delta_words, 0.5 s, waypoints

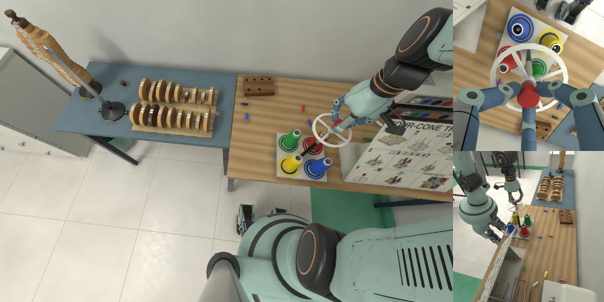R 333 439 258, 0 100 0, -98 0 20, 22, tips 0 -19 145, 16 9 145, -16 10 145. Base. Camera 740, 0 93 36, 100 0 0

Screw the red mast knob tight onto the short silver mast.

R left 2 down 1 away 1 cw 64 close 15t500510496i487492493m513491493 B500500500
